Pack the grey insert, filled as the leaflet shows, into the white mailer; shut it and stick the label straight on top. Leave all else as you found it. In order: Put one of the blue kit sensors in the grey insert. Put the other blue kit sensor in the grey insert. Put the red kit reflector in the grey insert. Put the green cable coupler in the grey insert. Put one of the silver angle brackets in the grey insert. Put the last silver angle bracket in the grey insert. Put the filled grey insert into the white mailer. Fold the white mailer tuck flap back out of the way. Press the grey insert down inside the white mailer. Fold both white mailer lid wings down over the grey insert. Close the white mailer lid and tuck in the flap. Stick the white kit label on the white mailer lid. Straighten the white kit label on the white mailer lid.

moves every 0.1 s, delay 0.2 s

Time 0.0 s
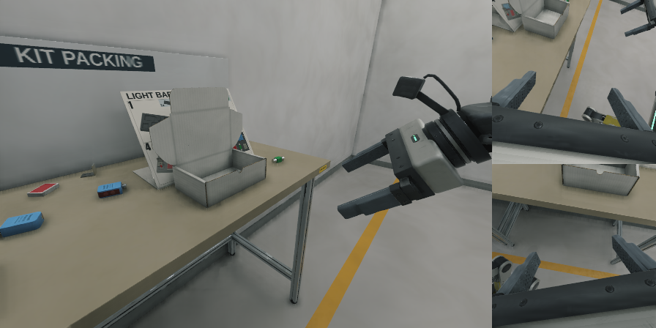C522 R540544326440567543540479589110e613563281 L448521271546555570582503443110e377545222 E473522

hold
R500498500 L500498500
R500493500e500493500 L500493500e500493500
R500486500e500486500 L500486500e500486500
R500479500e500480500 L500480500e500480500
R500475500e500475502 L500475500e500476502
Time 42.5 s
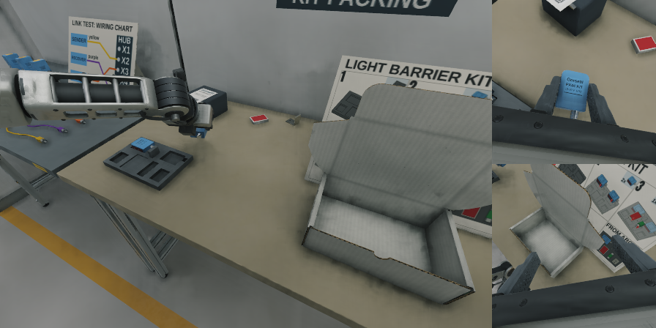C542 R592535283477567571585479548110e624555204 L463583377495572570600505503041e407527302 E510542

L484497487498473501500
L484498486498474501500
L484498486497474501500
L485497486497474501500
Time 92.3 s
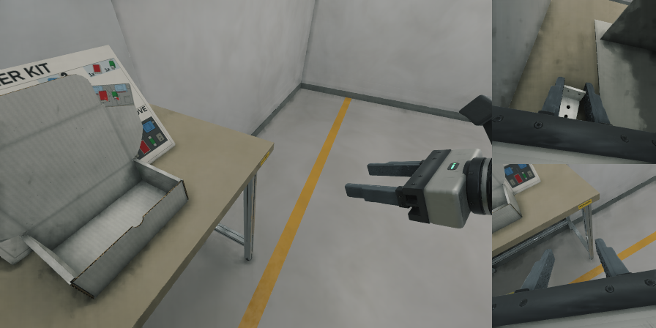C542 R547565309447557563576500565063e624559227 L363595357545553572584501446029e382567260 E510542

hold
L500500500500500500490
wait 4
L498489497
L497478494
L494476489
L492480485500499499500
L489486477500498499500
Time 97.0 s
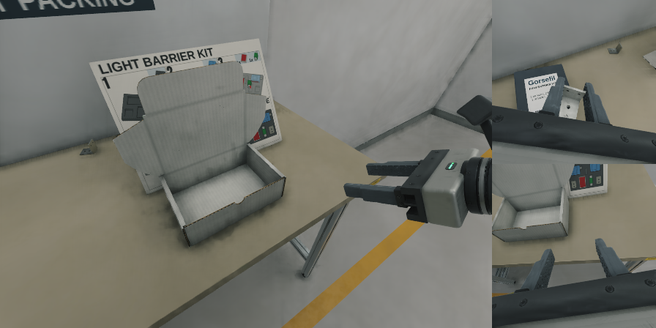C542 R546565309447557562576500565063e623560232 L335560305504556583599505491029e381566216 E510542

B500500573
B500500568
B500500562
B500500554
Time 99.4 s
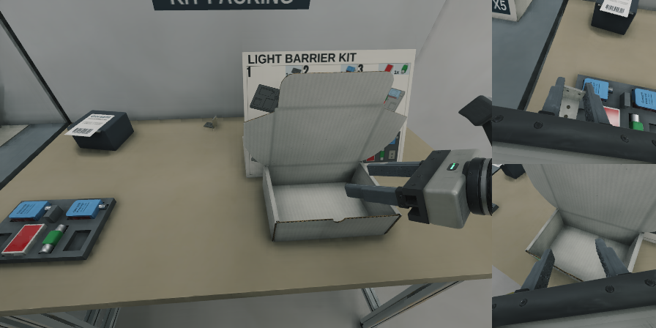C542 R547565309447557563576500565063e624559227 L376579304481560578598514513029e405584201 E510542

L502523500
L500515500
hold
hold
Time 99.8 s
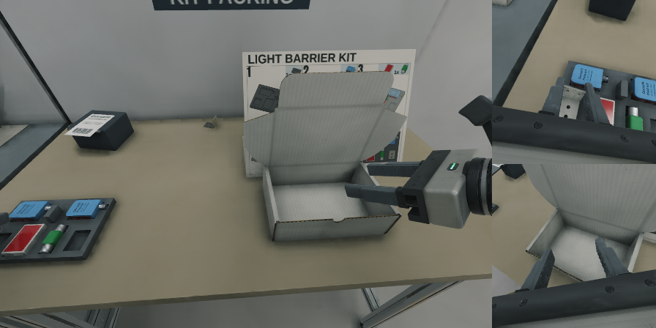C542 R547565309447557563576500565063e624559227 L379589304480560577598515514029e411587199 E510542

hold
L498502499500499500500
L497504499
L498505499
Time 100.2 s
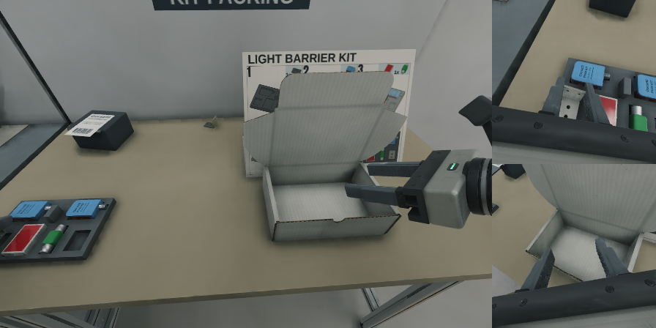C542 R547565309447557563576500565063e624559227 L379590304479560577598515514029e411587199 E510542

L500505500
L502503502
L503501503501500499500
L501501502506500493500
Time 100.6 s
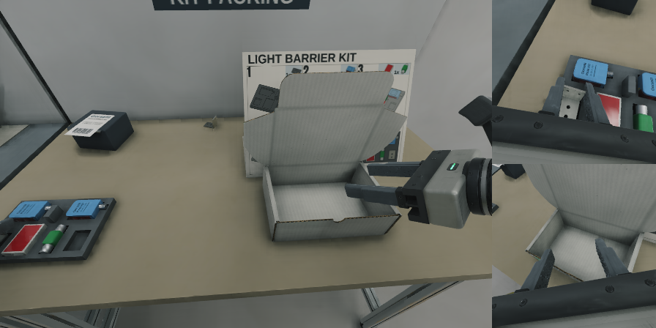C542 R547565309447557563576500565063e624559227 L379591304479560577598515515029e412587199 E510542

L499502499511500487500
L497504498509500490500
L498507498503500496510
L499507499500500500508
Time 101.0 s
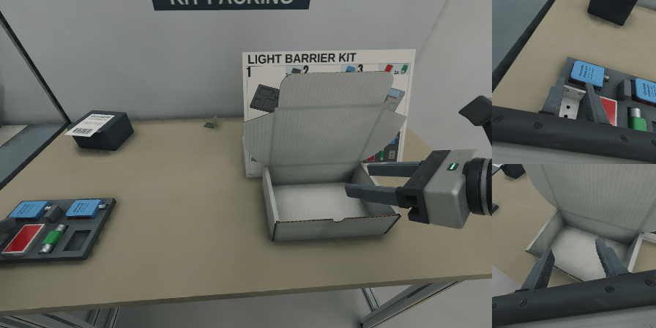C542 R547565309447557563576500565063e624559227 L379592304487553584599501515029e416589198 E510542

hold
hold
L500500500
hold
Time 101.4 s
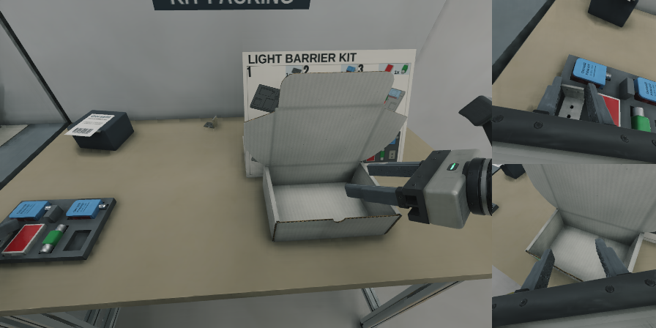C542 R547565309447557563576500565063e624559227 L379593304487553584599500516037e417589197 E510542

hold
hold
L501499500501503494500
L501498500502506489503
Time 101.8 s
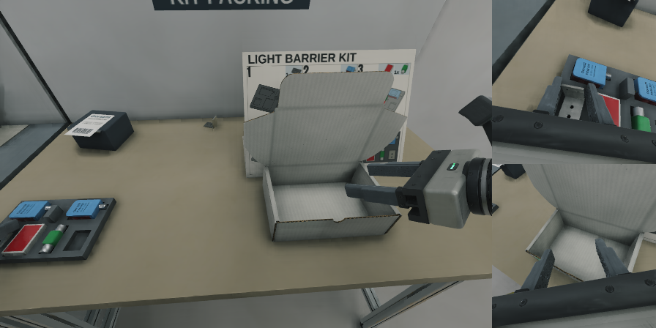C542 R547565309447557563576500565063e624559227 L379593304487553584599501515037e417589197 E510542

L500498500502507487500
L500497500502507486500
L500497500501507486500
L500497500500507487500
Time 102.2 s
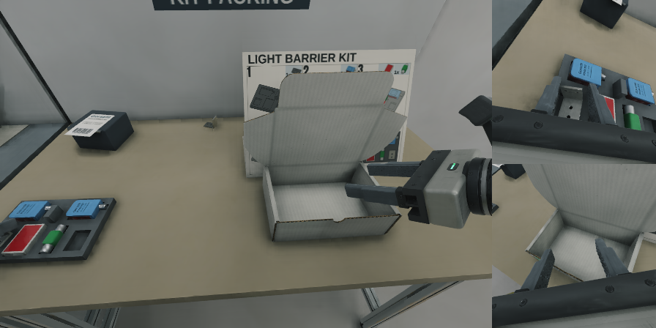C542 R547565309447557563576500565063e624559227 L379593304504551586598482506040e413587198 E510542

L501499500500505492500
hold
hold
hold
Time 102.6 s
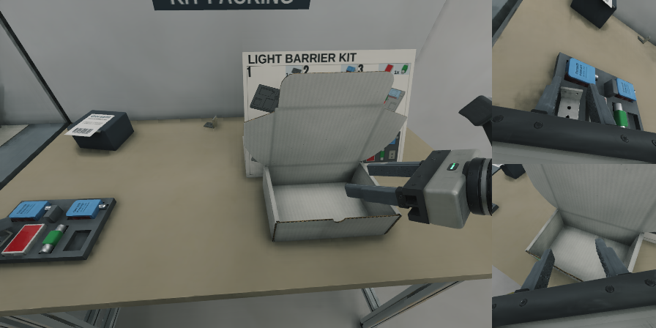C542 R547565309447557563576500565063e624559227 L379592304517550585595470499040e409586200 E510542

L499501500500500500483
hold
L500500500
hold
hold
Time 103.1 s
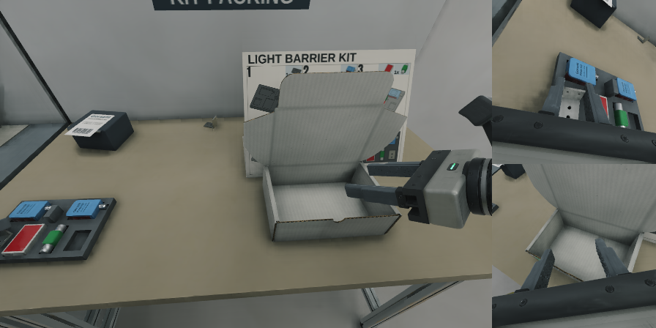C542 R547565309447557563576500565063e624559227 L379592304517550585595470499029e409586200 E510542

hold
L499499500499497504490
L498498500499496507500
L498497500499497509500
L497498499500499509500
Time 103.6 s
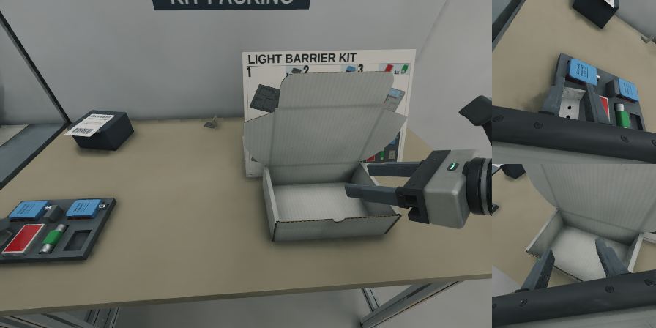C542 R547565309447557563576500565063e624559227 L379592304511551585597475502029e410586199 E510542

L498500499500500506500
L499500500500500504500
L500501500500500506500
L501502500500500509500
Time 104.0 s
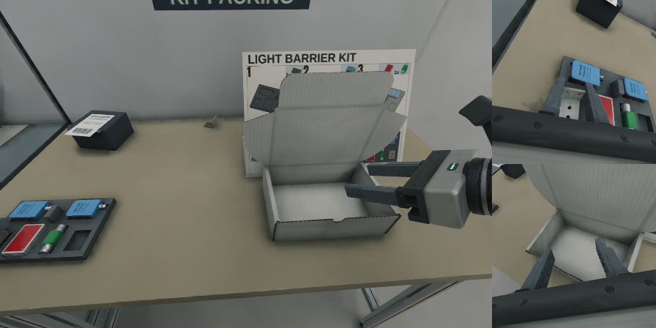C542 R547565309447557563576500565063e624559227 L378591304505552585599485503029e410585198 E510542

L502502500499500510500
L503503500499500510500
L502504500
L501504500500500502510
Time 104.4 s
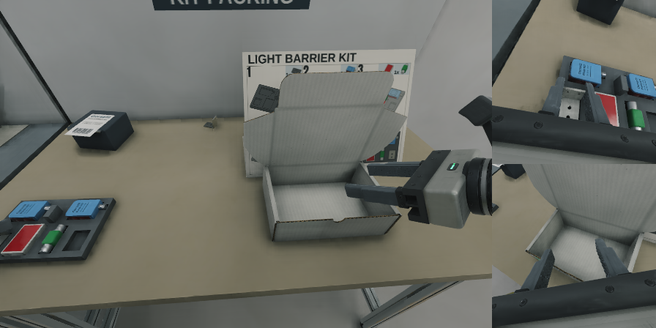C542 R547565309447557563576500565063e624559227 L379592304498553585600499503029e412586197 E510542

L500503500500500500508
hold
hold
hold
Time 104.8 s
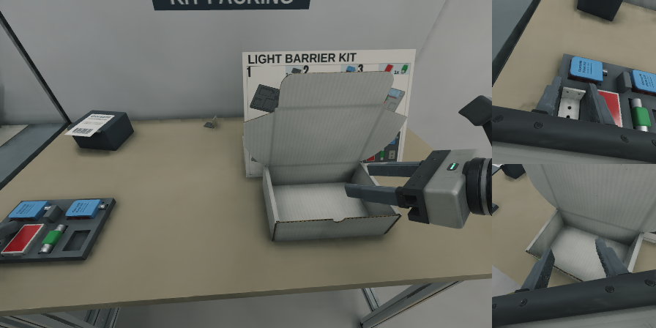C542 R547565309447557563576500565063e624559227 L379594304497553585600500503037e413586196 E510542

hold
L500482501
L503465503
L512468512499501500500
L521482524498502500500
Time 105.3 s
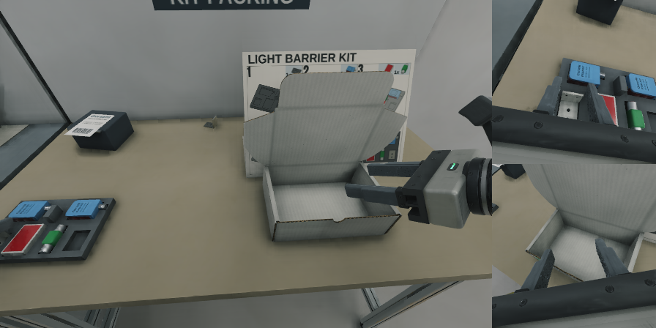C542 R547565309447557563576500565063e624559227 L379586304497553585600500503037e410584197 E510542

L530493534497503500500
L535498539497504500497
L537500540498504500500
L537501540498504500500
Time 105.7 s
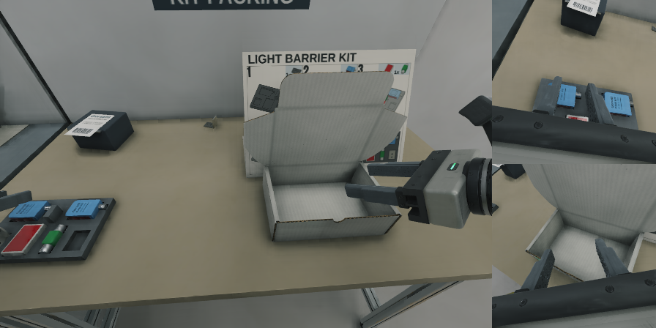C542 R547565309447557563576500565063e624559227 L391582317501556583600500499035e399584208 E510542

L537501540497504500500
L537501540497504500500
L537501541497504500500
L537501541497504500500
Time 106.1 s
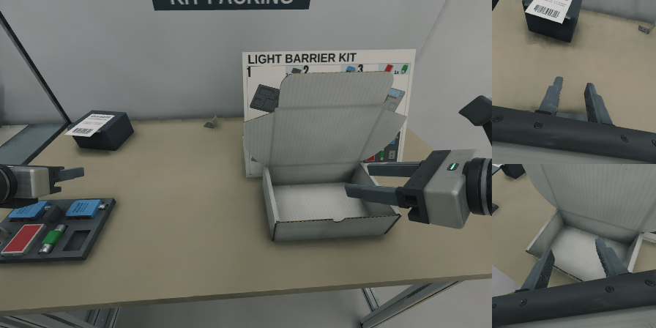C542 R547565309447557563576500565063e624559227 L407582335505560580600500493034e390583228 E510542

L537501540497504500500
L537501540497504500500
L537501540497504500500
L537501541497504500497
